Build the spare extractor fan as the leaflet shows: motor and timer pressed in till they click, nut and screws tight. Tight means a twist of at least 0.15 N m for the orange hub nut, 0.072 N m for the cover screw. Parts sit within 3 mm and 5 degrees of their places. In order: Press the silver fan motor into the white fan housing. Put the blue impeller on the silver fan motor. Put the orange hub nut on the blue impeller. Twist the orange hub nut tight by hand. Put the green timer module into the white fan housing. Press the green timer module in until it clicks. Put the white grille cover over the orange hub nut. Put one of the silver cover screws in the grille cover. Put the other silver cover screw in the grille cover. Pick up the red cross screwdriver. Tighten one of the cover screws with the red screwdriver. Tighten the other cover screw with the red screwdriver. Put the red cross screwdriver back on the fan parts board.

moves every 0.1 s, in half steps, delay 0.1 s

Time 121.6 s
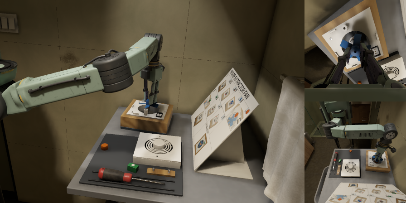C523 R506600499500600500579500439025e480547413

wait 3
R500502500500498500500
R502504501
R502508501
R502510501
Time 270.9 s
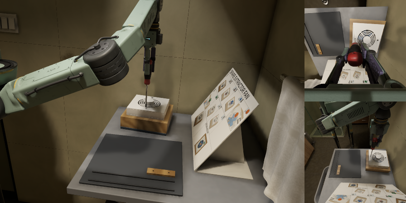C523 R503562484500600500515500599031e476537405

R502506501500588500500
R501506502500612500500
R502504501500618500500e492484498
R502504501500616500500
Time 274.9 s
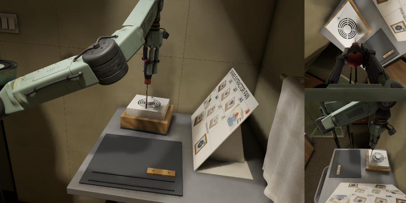C523 R504561484500600500571500429031e476538406

R499500502500378500500e499498502
R500500500500380500500
R499498498500378500500e498496499
R498500499500378500500e499498498
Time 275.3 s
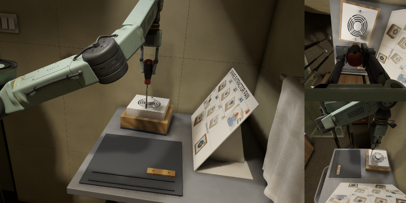C523 R503561484500600500598500519031e476538406

R499500498500376500500e500498500
R498498499500378500500e499496498
R501500498500378500500
R501500498500380500500e498498499
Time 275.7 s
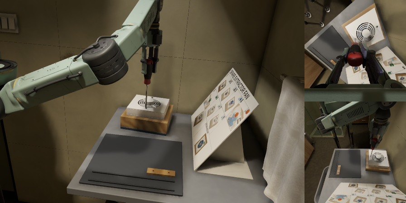C523 R503561484500600500557500582031e476538406

R501502498500386500500e498496499
R501504498500426500500
R500508500500480500500
R499510502500542500500
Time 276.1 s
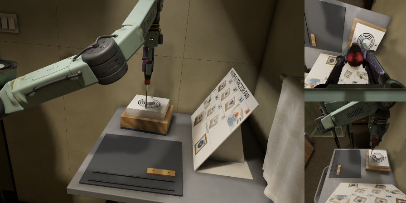C523 R503562483500600500487500599031e476538406

R499508502500588500500
R499506502500610500500
R501506502500616500500
R501506502500618500500e492484498
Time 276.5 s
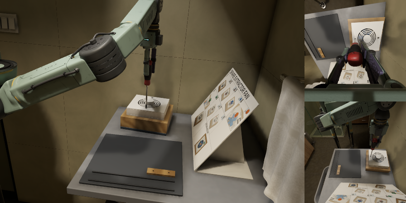C523 R503562484500600500543500590031e474534405

R502506501500620500500
R502506501500618500500
R502506501499616502500
R502506501499616502500e496494501
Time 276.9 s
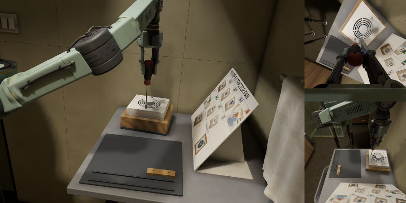C523 R503562484500600500596500528031e471529404

R502506501499618502500
R502506501499620502500e504504501
R500506500500620500500e502500501
R500506500498616499500e504508501
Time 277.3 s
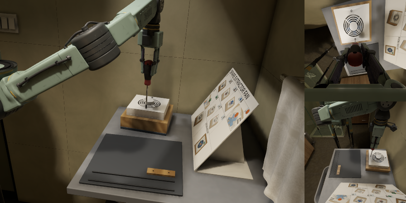C523 R504562484500600500585500448031e471529404

R501506498499616502500
R502506499499616502500e504508499
R502506499500618500500
R500506500500618500500e504504501
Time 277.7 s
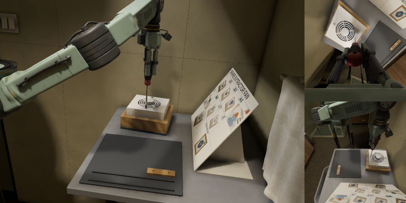C523 R504562483500600500520500402031e471529404

R500506500500616500500e501502498
R500506500499618502500e500502500
R500506500499620502500e502504499
R500506500500618500500e502504499
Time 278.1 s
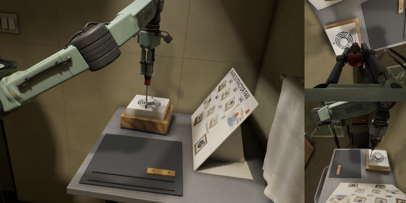C523 R504562483500600500442500419031e471529404

R500506500500618500500
R500506500500616500500
R500506500500610500500
R501506498500574500500
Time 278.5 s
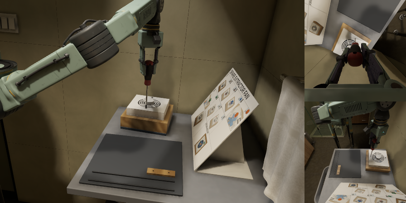C523 R503562483500600500403500478031e469526403

hold
hold
hold
R500498500498494501500
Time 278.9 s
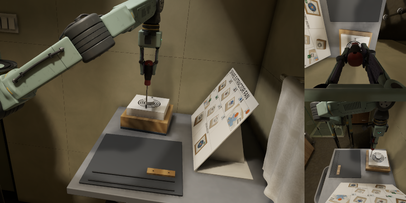C523 R503562483500600501400500510031e467523403

R500492500498478501500
R500492500500440500500e515520504
R500496500500402500500
R502500501500384500500
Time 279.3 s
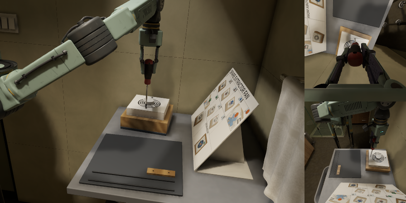C523 R503561483500600500402500481031e468525404

R501500502500378500500
R501500502500380500500
R499500502500378500500
R499500502500376500500
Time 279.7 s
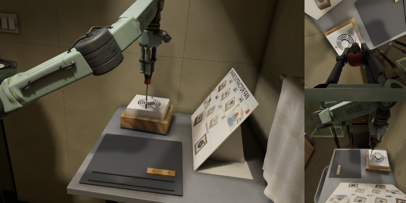C523 R504561483500600500452500413031e472532405

R499500502500380500500
R499500502500380500500
R499500502500376500500e507512506
R500502500500378500500
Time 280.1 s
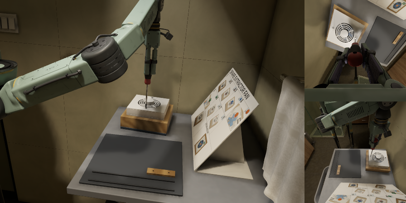C523 R504561484500600500535500406031e475537406

R498500499500378500500e499498498
R498500499500376500500e497494497
R498498499500376500500
R498498501500376500500e500498500
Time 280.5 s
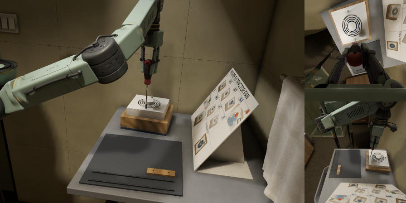C523 R503562484500600500594500467031e476537406

R500500500500378500500
R498500499500378500500e500498500
R498500499499376502500e497498497
R499500498500376500500
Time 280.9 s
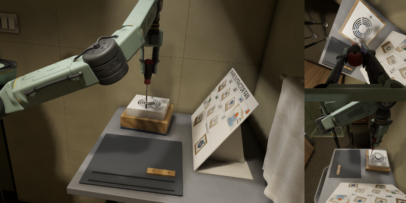C523 R503562484500600500586500551031e476538406

R501498498500378500500e497496497
R501500498500380500500
R501500498500384500500e500498500
R500506500500426500500e497496495
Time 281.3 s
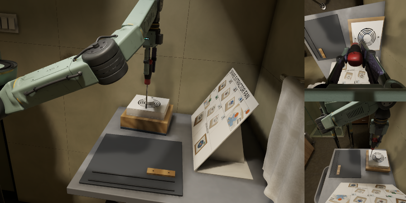C523 R503562483500600500507500600031e476538406

R500510500500478500500e494486492
R499508502500544500500e490482491
R499506502500594500500
R501506502500622500500e490484497
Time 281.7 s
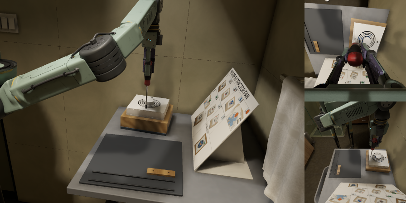C523 R503563484500600500526500596031e474534405

R502506501500626500500
R502506501500626500500
R502506501500626500500
R502506501500626500500e496492499
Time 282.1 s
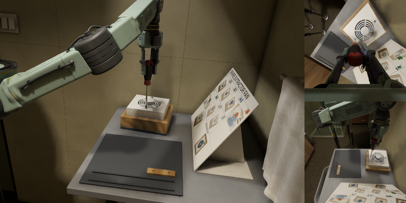C523 R503563484500600500586500550031e472531404

R502506501498626499500
R502506501498624501500e503504503
R502506501499626502500
R502506501500628500500e504508499
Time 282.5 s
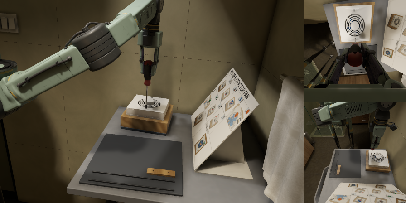C523 R503563484500600500589500454031e471529404

R502506501500626500500
R502506501500624500500e504508499
R502506499500628500500
R501506498500626500500e504508499
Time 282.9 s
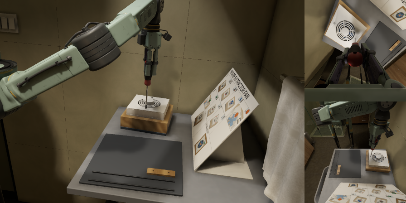C523 R504563484500600500520500402031e471528404

R501506498500626500500
R500506500500626500500e501502498
R501506498499626502500e506508500
R500506500499628502500e504506499
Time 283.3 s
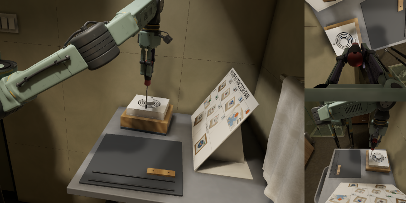C523 R504563483500600500437500423031e471529404

R500506500499626502500e502504499
R498506499500624500500
R498506499500616500500e490484497
R500506500499578502500
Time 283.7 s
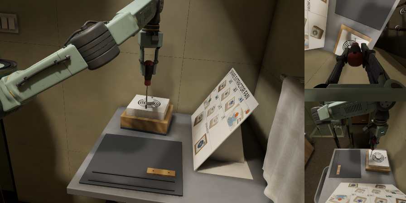C523 R503563483501600500401501488031e470528403

hold
hold
hold
R500498500500494500500
R500492500500480500500
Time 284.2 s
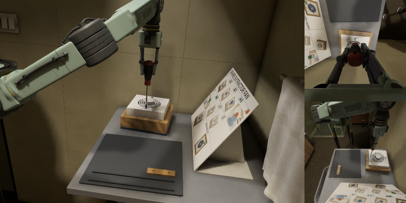C523 R503563483500600500401500511031e469526403

R500492500500440500500
R500496500500402500500
R502500501500384500500
R502500501500378500500
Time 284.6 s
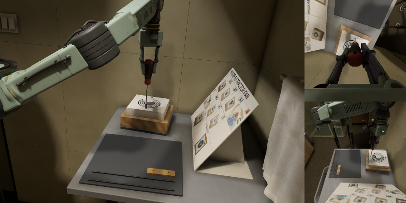C523 R503562483500600500404500472031e471529404

R499500502500376500500
R499500502500376500500
R501500502500380500500e517532513
R499500502500378500500
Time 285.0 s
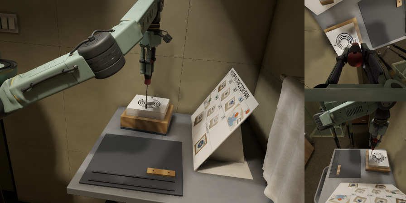C523 R504562483500600500470500405031e475536406

R499500502500380500500e503506503
R500500500500376500500
R498500499500378500500e500500500
R498500501500378500500e498498499
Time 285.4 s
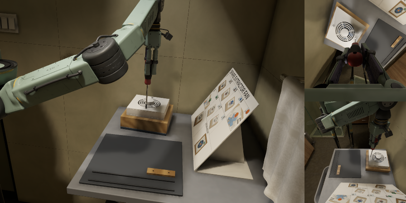C523 R504562484500600500544500410031e476538406

R498500499500380500500
R498498499500376500500e497494497
R500500500500380500500
R500498500500378500500e497496497
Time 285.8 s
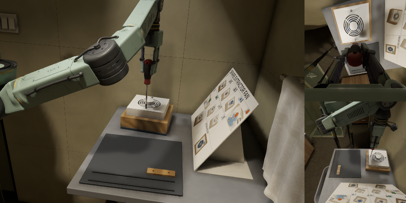C523 R503562484500600500597500475031e476538406

R498500499502378501500e499498498
R498500499500378500500
R498498499500378500500e500500500
R500500500500376500500
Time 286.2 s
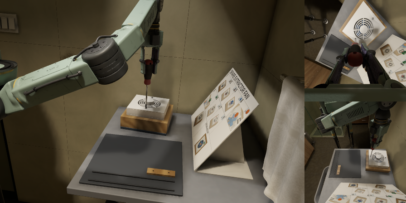C523 R503562484500600500581500558031e476538406

R501500498500378500500e497492497
R501502498500386500500e497494495
R501506498500428500500
R500510500500478500500
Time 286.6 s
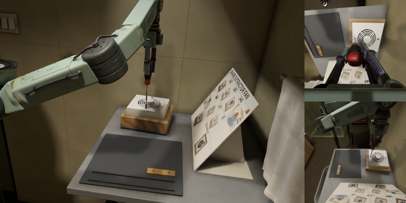C523 R503562483500600500502500600031e476538405

R499508502500544500500
R499506502500594500500
R499506502500618500500
R502506501500626500500
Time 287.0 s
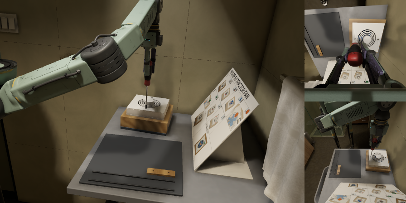C523 R503563484500600500538500593031e474535405

R502506501500626500500e488480497
R502504501500626500500
R502504501498628499500
R502506501498624499500e494490500
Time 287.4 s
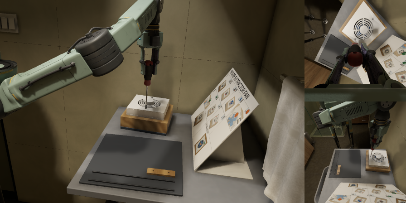C523 R503563484500600500592500539031e472531404

R502506501500624500500
R502506501500624500500e504504501
R502506501500624500500
R502504501500624500500e504506499
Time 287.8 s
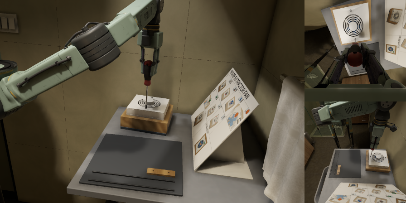C523 R503563484500600500589500454031e471529404

R502506499500624500500
R501506498500626500500e504508499
R501506498500626500500
R500504500499624502500e504508501
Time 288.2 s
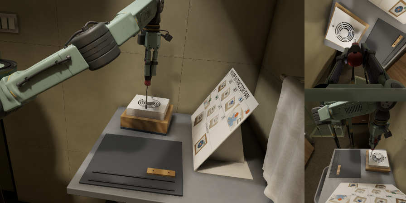C523 R504563484500600500521500402031e471529404

R500506500499626502500
R500506500500624500500e501500498
R501506498500626500500e505510497
R501504498500626500500
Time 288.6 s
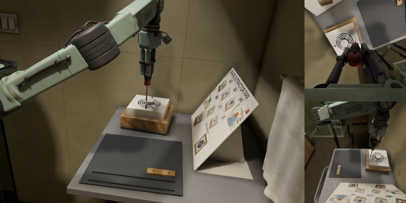C523 R504563483500600500438500421031e470528404

R500504500499626502500e490484499
R498506499498616499500
R498504499498576499500
R501504498499532502500
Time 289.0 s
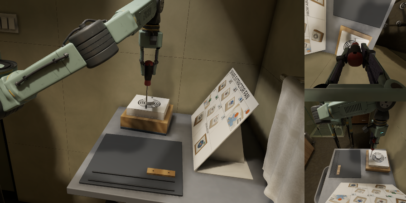C523 R503563483500600500400500496031e469526403

hold
hold
R500498500500492500500
R500492500500478500500
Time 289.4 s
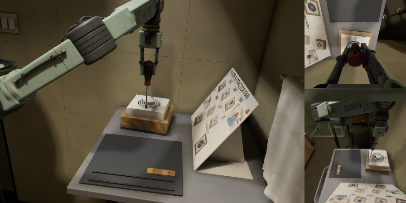C523 R503563483500600500400500510031e468525403

R500492500500442500500
R499496502500408500500
R501500502500390500500
R502500501498384499500
